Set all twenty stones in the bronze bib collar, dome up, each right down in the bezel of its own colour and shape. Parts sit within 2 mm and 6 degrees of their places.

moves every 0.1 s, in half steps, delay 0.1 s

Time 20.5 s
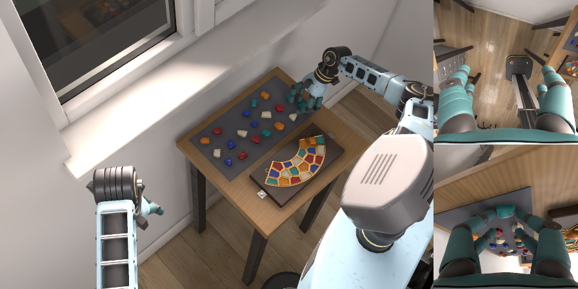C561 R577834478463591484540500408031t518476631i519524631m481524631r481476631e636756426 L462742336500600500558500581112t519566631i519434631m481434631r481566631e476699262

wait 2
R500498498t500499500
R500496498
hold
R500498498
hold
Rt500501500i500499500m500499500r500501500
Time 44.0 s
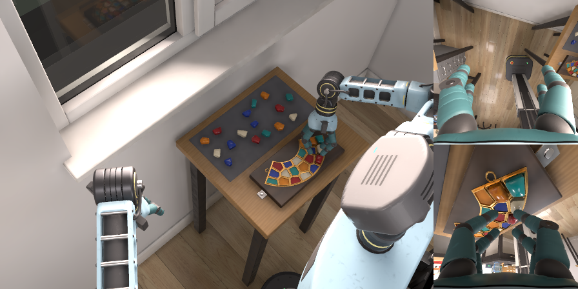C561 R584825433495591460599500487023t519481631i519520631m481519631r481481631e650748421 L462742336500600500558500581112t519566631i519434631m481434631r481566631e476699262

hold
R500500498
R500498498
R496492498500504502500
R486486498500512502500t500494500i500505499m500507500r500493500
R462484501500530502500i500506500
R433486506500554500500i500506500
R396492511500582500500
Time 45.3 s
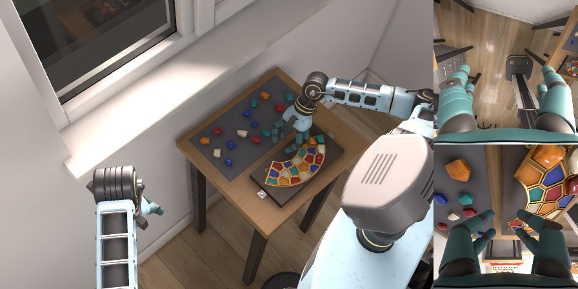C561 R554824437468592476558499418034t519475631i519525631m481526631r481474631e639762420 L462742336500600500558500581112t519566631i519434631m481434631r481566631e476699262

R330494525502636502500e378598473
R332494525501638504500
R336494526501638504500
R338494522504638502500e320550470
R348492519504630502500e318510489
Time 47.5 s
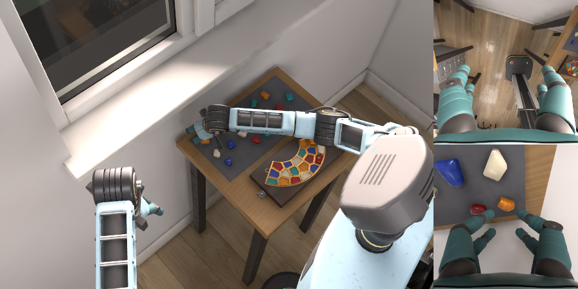C561 R496829449480591535413500451034t519475631i519526631m481526631r481474631e583771417 L461742336500600500558500581112t519566631i519434631m481434631r481566631e476699262

R504526499
R502522498t500501500i500498500m500499500r500501500
R502514500t500503499i500495499m500495499r500505499
R502508500t500504500i500495500m500496500r500504500
Rt500504500i500495500m500496500r500504500
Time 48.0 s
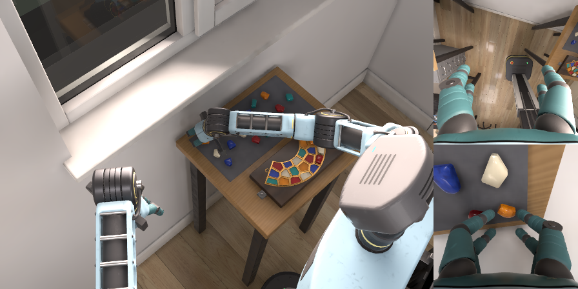C561 R496834449480591535413500451031t519476631i519523631m481524631r481476631e583772416 L461742336500600500558500581112t519566631i519434631m481434631r481566631e476699262

Rt500504501i500496501m500496501r500504501
Rt499500500i500499500m500500501r500500501
Rt500502499i500495498m500497499r500503499
hold
Rt500505499i500493498m500495498r500505498
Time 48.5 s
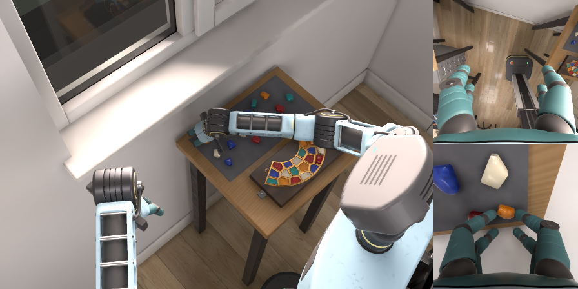C561 R496834449480591535413500451027t518478631i519521631m481520631r481480631e583772416 L461742336500600500558500581112t519566631i519434631m481434631r481566631e476699262

R504496499i500494499
R504490499
R504474499m500499500r500501500
R504460500500498500500
R514448500500492500500
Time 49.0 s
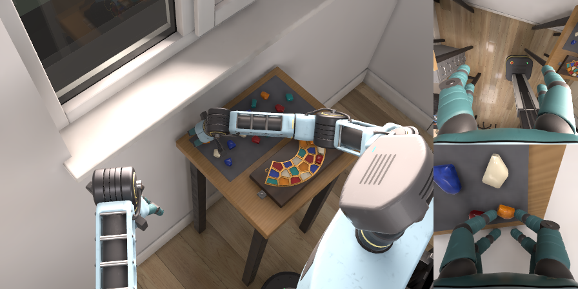C561 R497833448480591535413500451026t518479631i519521631m481516629r481484629e583772416 L461742336500600500558500581112t519566631i519434631m481434631r481566631e476699262

R529446498500482500500
R553456497500466500500
R571470493500452500500
R588484493500442500500
R596494490500436500500
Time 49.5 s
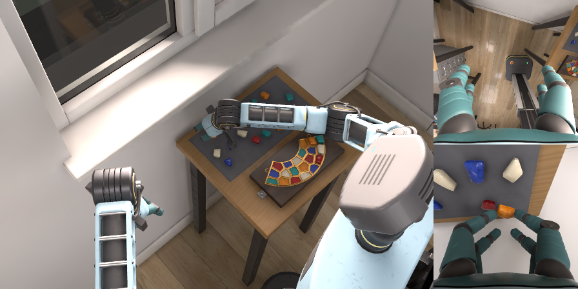C561 R503824448475591532421500439026t518479631i519521631m481516630r481484630e593771421 L461742336500600500558500581112t519566631i519434631m481434631r481566631e476699262

R600498490500434500500
R600498488500432498500
R600498486500432498500
R600500486500432500500
R602500487500432500500
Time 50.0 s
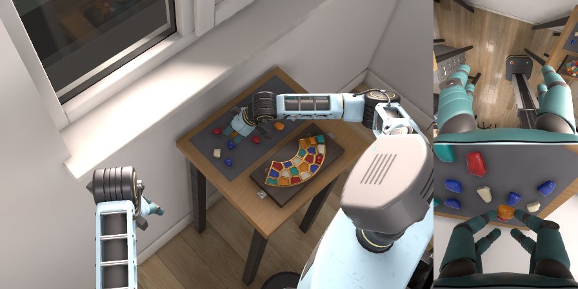C561 R523823445463591518459501409026t518479631i519521631m481516630r481484630e621761429 L462742336500600500558500581112t519566631i519434631m481434631r481566631e476699262

R602500489500432500500
R604500489498432500500
R604500489498432500500
R604500489498432500500
R604498489500432500500
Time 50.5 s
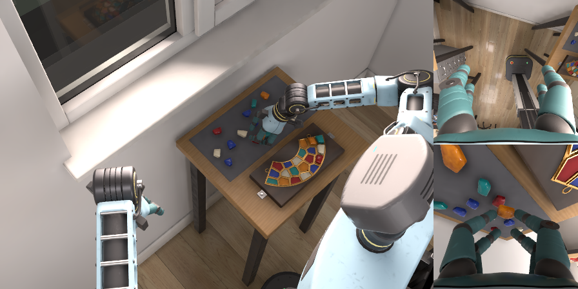C561 R541823443459591501499500400026t518479631i519521631m481516630r481484630e635747431 L462742336500600500558500581112t519566631i519434631m481434631r481566631e476699262

R604498489500432500500
R604498491500434500500
R604498491500434500500
R600500490500438500500
R586502493500446500500
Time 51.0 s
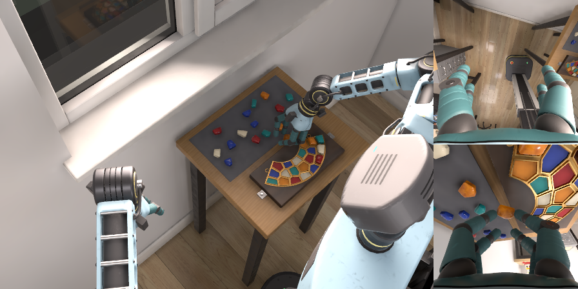C561 R563823440464591481547500412026t518479631i519521631m481516630r481484630e642726431 L462742336500600500558500581112t519566631i519434631m481434631r481566631e476699262

R565504494500458500500i499494498
R541510495i499494498
R523514497500486500500i499494498
R510516497i499494498
R504514497i498494498
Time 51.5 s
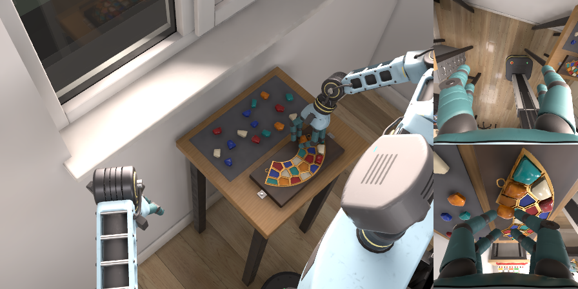C561 R573825439469591474565501424026t518479631i519521631m481516630r481484630e643723431 L462742336500600500558500581112t519566631i519434631m481434631r481566631e476699262

R502510498i498494498
R500506498i498494498
Ri498494499
Ri498494499
Ri498494499
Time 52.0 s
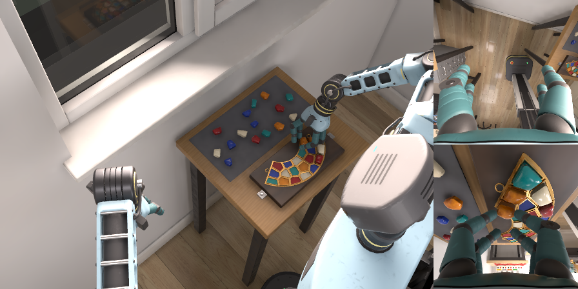C561 R574827439469591473566500425026t518479631i519521631m481516630r481484630e642725431 L462742336500600500558500581112t519566631i519434631m481434631r481566631e476699262

Ri498494498
Ri498493498
Ri498493498
Ri498494498
R502504498500502500500i498494498
R504508497t500502499i498495499
R504508497500504500500t500501500i499498500
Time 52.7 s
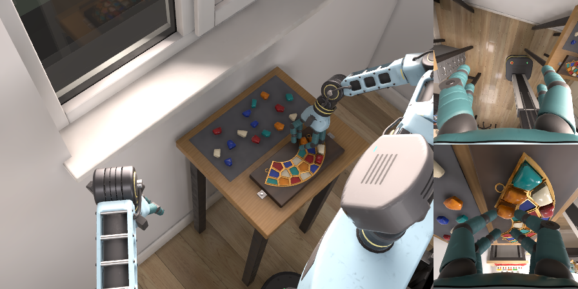C561 R574827439469591473566500425026t518479631i519521631m481516630r481484630e642725431 L462742336500600500558500581112t519566631i519434631m481434631r481566631e476699262

R502506496500502500500t500499500i500501500m500501500r500499500
R500504498t500497500i500503500m500503500r500497500
R500500498t500498500
R500490498
R500480500m500504501r500496501
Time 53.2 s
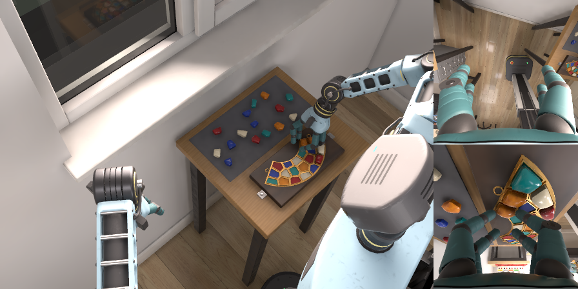C561 R574828439469591473565500424031t518476631i519524631m481519630r481481630e642725431 L462742336500600500558500581112t519566631i519434631m481434631r481566631e476699262

R493476505m500504501r500496501
R488476513m500504501r500496501
R481482520
R479492524
R482502518
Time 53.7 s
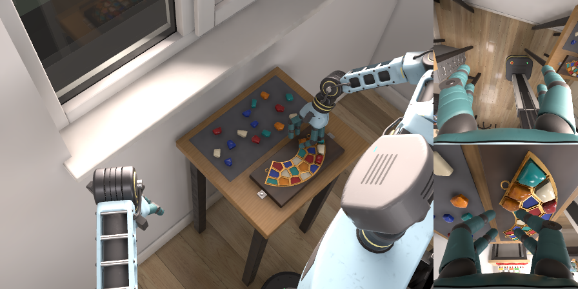C561 R571824442469591473565500424031t518476631i519524631m481523631r481477631e642725431 L462742336500600500558500581112t519566631i519434631m481434631r481566631e476699262

R487508510
R494508503m500501500
hold
hold
hold
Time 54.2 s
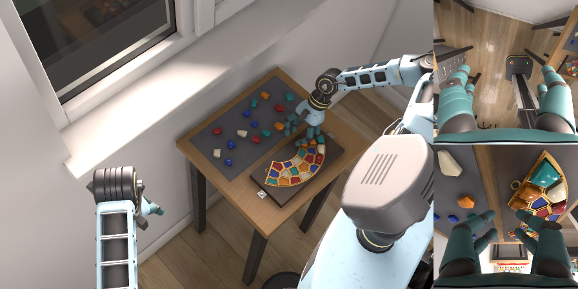C561 R570825443469591473565500424031t518476631i519524631m481523631r481477631e642729431 L462742336500600500558500581112t519566631i519434631m481434631r481566631e476699262

hold
R502500498
R500496498
R496490501500502502500i500499500
R487484508500504502500
R460484527498512504500t500503499i500495499m500496499r500504499
R430486546495520507500
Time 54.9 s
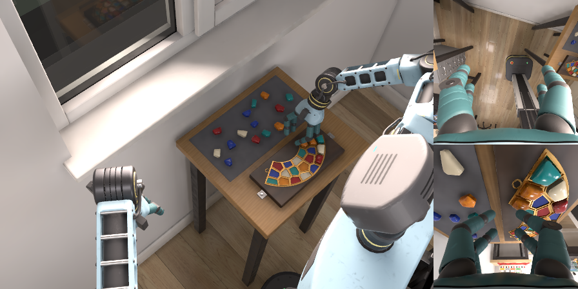C561 R568824444468591474564500423031t518476631i519524631m481524631r481477631e642729431 L462742336500600500558500581112t519566631i519434631m481434631r481566631e476699262

R390490571492532513500t500501500i500498500m500498500r500502500
R364492592490540517500t500502500i500497500m500497500r500503500e425624505
R350496600490546517500t500501500i500499500m500499500r500501500e401618506
R353498595492544517500t500502500i500496500m500497500r500503500
R378500575494536513500t500499501i500502501m500502501r500498501
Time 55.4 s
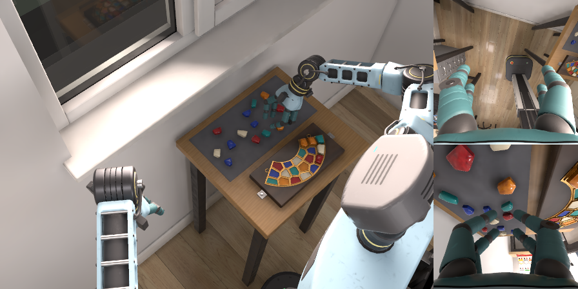C561 R549823458456587476548500412024t518479631i519519631m481520630r481481630e633747432 L462742336500600500558500581112t519566631i519434631m481434631r481566631e476699262

R409506553499528512500
R446516532
R474526515501510504500i500502500
R491528507r500499500
R498526502
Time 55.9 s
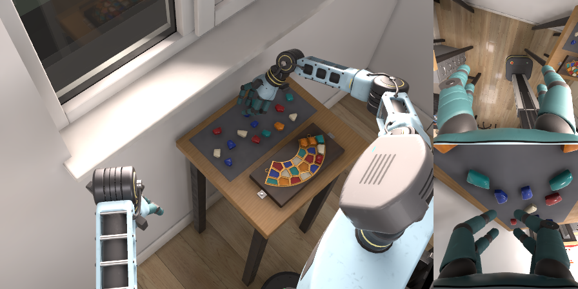C561 R531825469446583482531500405026t518478631i519521631m481521631r481479631e616758432 L462742336500600500558500581112t519566631i519434631m481434631r481566631e476699262

R500518500
R500512498
hold
hold
hold
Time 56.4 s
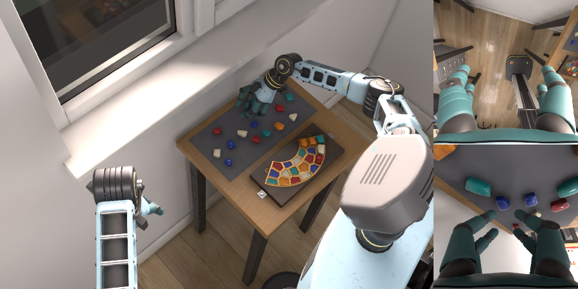C561 R531829470446583482531500405027t518478631i519522631m481521631r481479631e615759431 L462742336500600500558500581112t519566631i519434631m481434631r481566631e476699262

hold
R502510498
R502520498
R502524498
R500520498t500502500i500498500m500498500r500502500
R500514498t500501500i500499500m500499500r500501500
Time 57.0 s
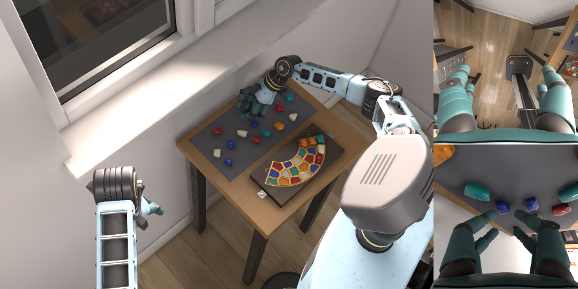C561 R531832470446582482531500405027t518478631i519522631m481521631r481479631e614760431 L462742336500600500558500581112t519566631i519434631m481434631r481566631e476699262

Rt500506500i500495500m500495500r500505500
Rt500506500i500495500m500495500r500505500
Rt500506500i500495500m500495500r500505500
Rt500502499i500498499m500498499r500502499
Rt500503498i500495498m500497498r500503498
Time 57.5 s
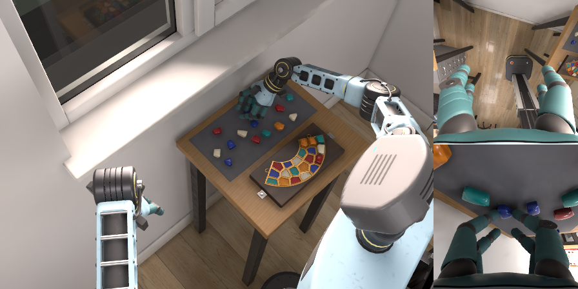C561 R531833470446583483531500405018t518483632i519518631m481516631r481484631e613761431 L462742336500600500558500581112t519566631i519434631m481434631r481566631e476699262

R500498498
R502490498t500505499i500494499m500496499r500504499
R502476498
R504460497500498500500
R509448489500486500500
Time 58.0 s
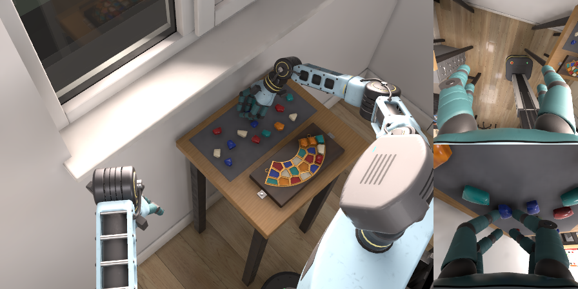C561 R531831470446583483531500405017t518485631i519518631m481512629r481488629e615760431 L462742336500600500558500581112t519566631i519434631m481434631r481566631e476699262

R519444478500472500500
R530454466500452500500
R542468453500434500500
R551482444500420502500
R556492440500410502500
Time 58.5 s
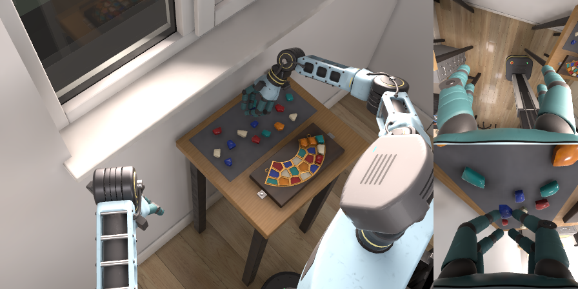C561 R535823465451583472550500413017t518485631i519518632m481512629r481489629e618756433 L462742336500600500558500581112t519566631i519434631m481434631r481566631e476699262

R558496439498406500500
R558498439498406500500
R558498439498406500500
R558498441500406500500
R558498443500404500500t500502499i500493497
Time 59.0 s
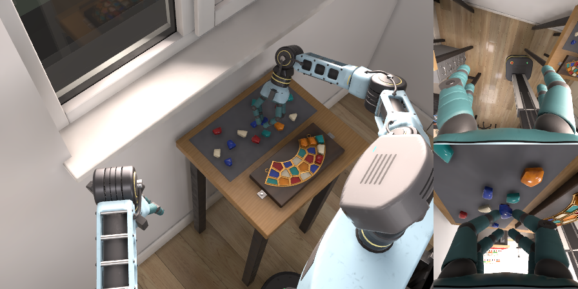C561 R546822454476583449590501457017t518485631i519518632m481512629r481489629e616756433 L462742336500600500558500581112t519566631i519434631m481434631r481566631e476699262

R557498445500404498500
R555500446498404498500
R555498448498404498500
R553500450498404498500
R552498452500406500500
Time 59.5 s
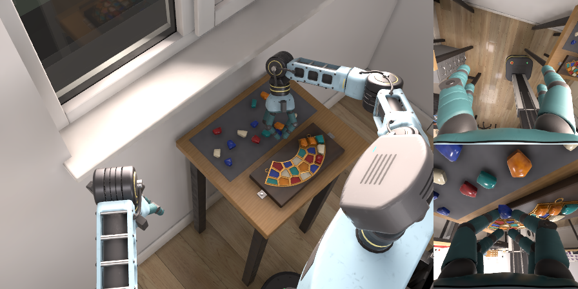C561 R557822443511583445598500520017t518484631i519517631m481512629r481489629e614755434 L462742336500600500558500581112t519566631i519434631m481434631r481566631e476699262

R550498456500406500500
R550498456500406500500
R548498458498406498500
R545498459498406498500
R545498461498408498500
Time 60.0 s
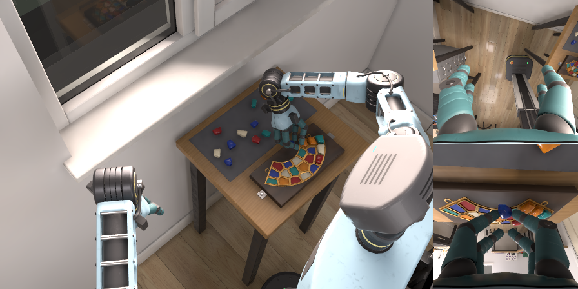C561 R568823435542583463567500575017t518484631i519517631m481511629r481489629e615754434 L462742336500600500558500581112t519566631i519434631m481434631r481566631e476699262

R543500463500408500500
R543500463500408500500
R541498463500408500500
R539498465500408500500
R536498466500408498500
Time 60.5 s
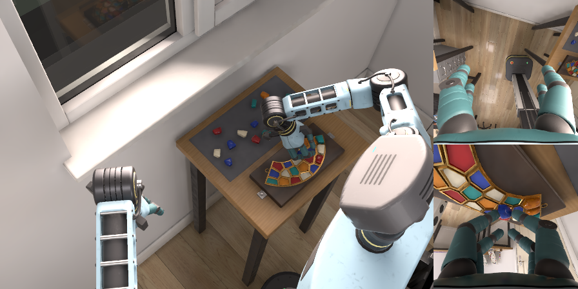C561 R577823428556583499503499600017t518484631i519517631m481511629r481489629e619752434 L462742336500600500558500581112t519566631i519434631m481434631r481566631e476699262

R534500468500410498500
R530500469498414498500
R525502475498428500500
R519504480498444500500
R514510488500466500500
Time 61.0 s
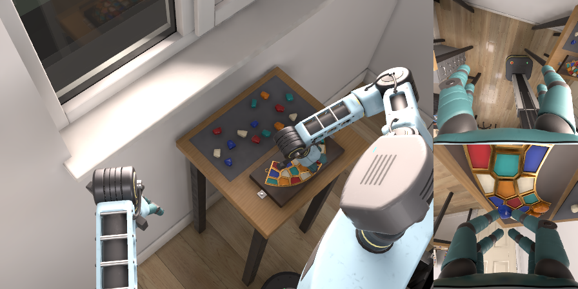C561 R583823423549583528451500587017t518484631i519517631m481511629r481489629e623751434 L462742336500600500558500581112t519566631i519434631m481434631r481566631e476699262

R507514493500482500500
R504516497
R500516498
hold
R502506498
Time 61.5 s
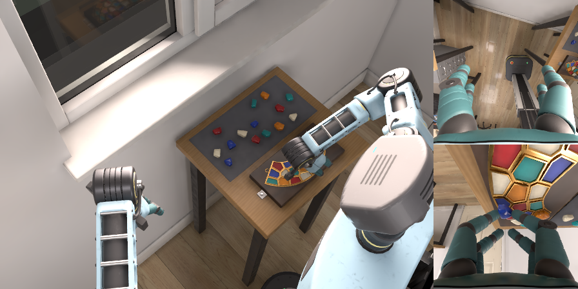C561 R584826422544583535438500579017t518484631i519517631m481511629r481489629e624752433 L462742336500600500558500581112t519566631i519434631m481434631r481566631e476699262

R502502498
hold
hold
R504502497500488500500
R505502495500480500500
R505506495500480500500
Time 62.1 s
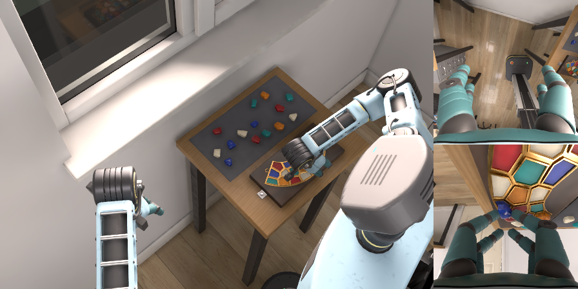C561 R584826422544583535437500578017t518484631i519517631m481511629r481489629e624752433 L462742336500600500558500581112t519566631i519434631m481434631r481566631e476699262

R504508497i500496499
R502508498t500501500i500499500
R502508498t500499500i500501500m500501500r500499500
Rt500497500i500503500m500503500r500497500
R502500498
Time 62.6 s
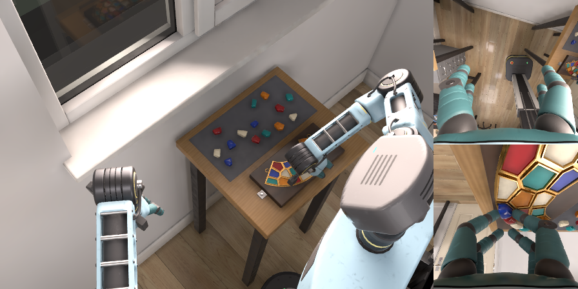C561 R584828421541583539431500572018t518483631i519518631m481512629r481489629e624752433 L462742336500600500558500581112t519566631i519434631m481434631r481566631e476699262

R502492500
R500484502t500499500
R495478505m500502500r500498500
R491478509i500499500m500503501r500496501
R486484514i500499500m500504501r500496501
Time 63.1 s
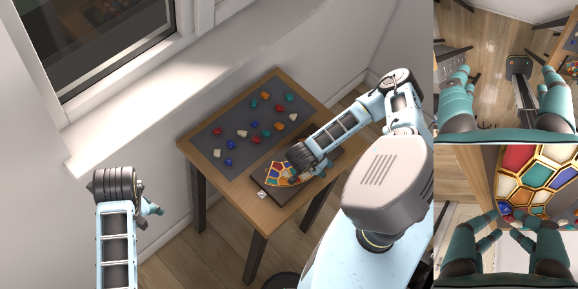C561 R584826422541583539431500572023t518480631i519520631m481515629r481485629e624751433 L462742336500600500558500581112t519566631i519434631m481434631r481566631e476699262

R484492518r500496501
R486500514m500503501
R493508509r500498501
R498508504
hold
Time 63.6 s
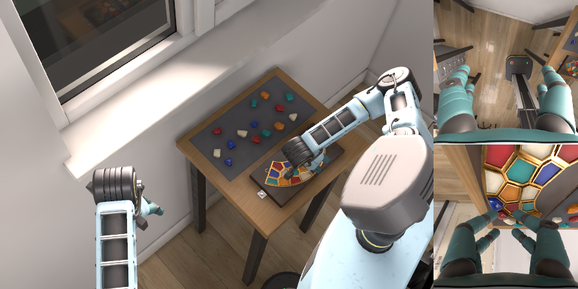C561 R582825425541583539431500572022t518480631i519519631m481519631r481481630e623751434 L462742336500600500558500581112t519566631i519434631m481434631r481566631e476699262

hold
Rt501500500
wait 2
R502500500
R500498500t501501500
R498492500502504500500
R494486499502512500500t501495500i500506500m500506500r500495500
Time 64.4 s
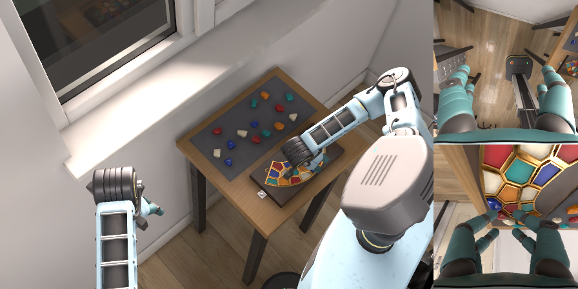C561 R581825425541583539431500572023t519480631i519519631m481519631r481480631e623751434 L462742336500600500558500581112t519566631i519434631m481434631r481566631e476699262

R482484500500532502500
R468486502500554504500t500495500
R447490502498584504500
R431496502497608506500e438522498
R419498502497626506500e431512502
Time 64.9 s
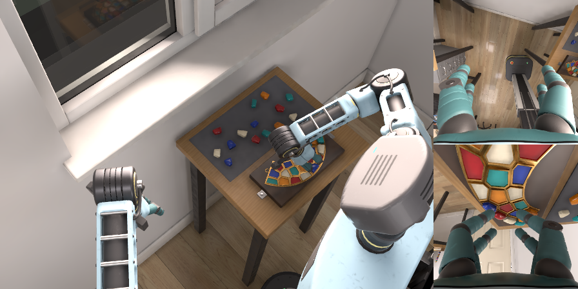C561 R575823425551584520464500593033t519475631i519525631m481525631r481476631e617754434 L462742336500600500558500581112t519566631i519434631m481434631r481566631e476699262

R413498501499634508500e437504502
R409498501501636508500e447504502
R407496501503638508500e460510497
R405498502503638506500
R405498504505640507500
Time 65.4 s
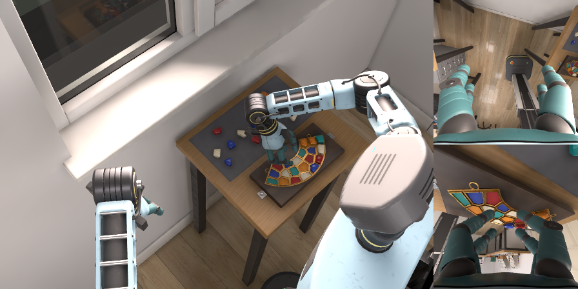C561 R556823425543586473553500585034t519475631i519525631m481525631r481475631e606756434 L462742336500600500558500581112t519566631i519434631m481434631r481566631e476699262

R403500504505640507500
R403500506505640505500
R400500508507640505500
R398500509508640503500
R398498511508640501500
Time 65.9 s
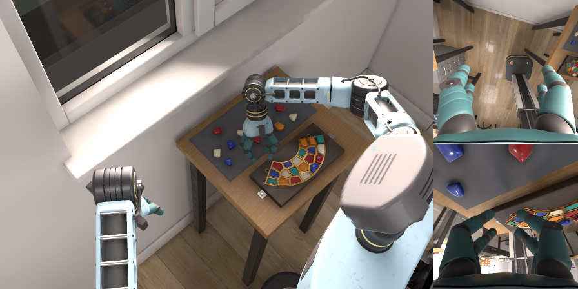C561 R536823426503588453600499506034t519475631i519525631m481525631r481475631e606758433 L462742336500600500558500581112t519566631i519434631m481434631r481566631e476699262

R398498513508640501500
R399498516506640499500
R399500516506638499500
R405498516506632499500
R413498515506620499500
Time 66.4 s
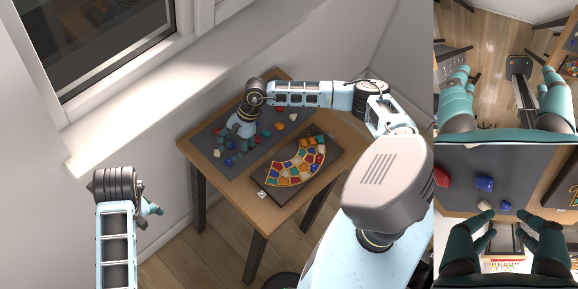C561 R515823429469591472564499423034t519475631i519525631m481525631r481475631e607760431 L462742336500600500558500581112t519566631i519434631m481434631r481566631e476699262

R432502512504596500500
R451506508504570500500
R471516504504542500500
R488526502
R496530500
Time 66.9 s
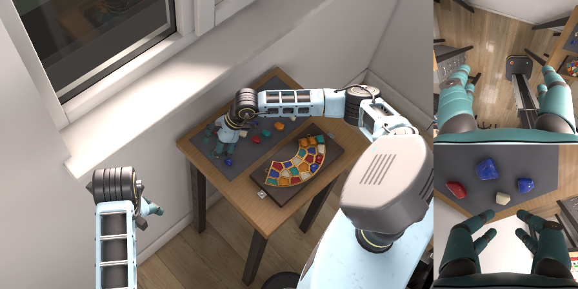C561 R504825432460591491521500402034t519475631i519525631m481525631r481475631e602763429 L461742336500600500558500581112t519566631i519434631m481434631r481566631e476699262

R502528500
R502520498
R502512498500500502500
hold
hold
